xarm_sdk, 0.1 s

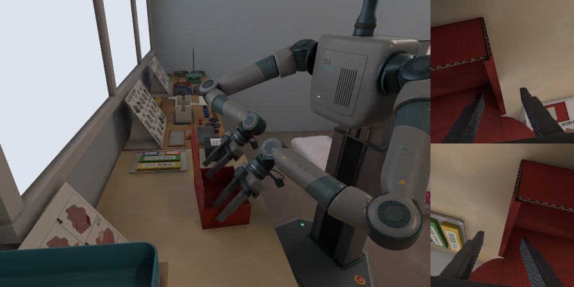R 555 -164 77, 63 -24 -74, 25 96 -10, 64. L 618 75 74, 67 -10 -74, 26 96 10, 63. Base. Camera 915 667 644, -38 -81 -45, -91 42 1
right.set_servo_cartesian([555.0, -164.1, 77.0, -172.3, 41.9, 170.7])
right.set_gripper_position(428)
left.set_servo_cartesian([618.0, 75.0, 73.7, 172.4, 41.9, 160.0])
left.set_gripper_position(421)
base.move(0.0, 0.0, 0.0)

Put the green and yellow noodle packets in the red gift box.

right.set_servo_cartesian([535.9, -165.0, 105.9, -178.0, 32.1, 166.5])
left.set_servo_cartesian([601.4, 84.3, 103.4, 178.3, 31.8, 164.0])
base.move(0.0, 0.1, 0.0)
